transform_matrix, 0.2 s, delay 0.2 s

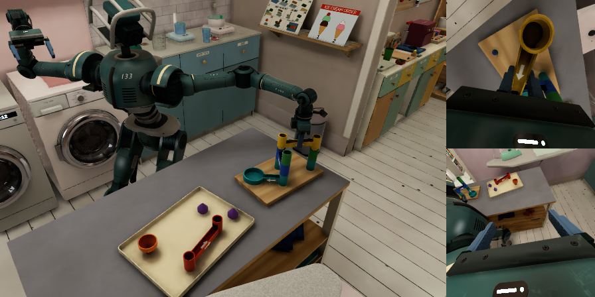R 266 -245 473, 41 73 -55, 89 -46 5, 110. L -42 770 157, 0 0 -100, 93 36 0, 26. Base. Camera 1092 899 889, -76 -32 -57, -39 92 1
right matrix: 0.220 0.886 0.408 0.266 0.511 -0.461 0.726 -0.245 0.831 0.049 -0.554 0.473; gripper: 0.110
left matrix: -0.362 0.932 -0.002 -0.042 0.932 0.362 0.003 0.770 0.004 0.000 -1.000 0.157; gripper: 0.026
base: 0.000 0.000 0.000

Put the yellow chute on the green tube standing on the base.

right matrix: 0.220 0.886 0.407 0.266 0.511 -0.460 0.726 -0.246 0.831 0.048 -0.554 0.474
left matrix: -0.362 0.932 -0.002 -0.043 0.932 0.362 0.005 0.771 0.005 0.000 -1.000 0.139; gripper: 0.000
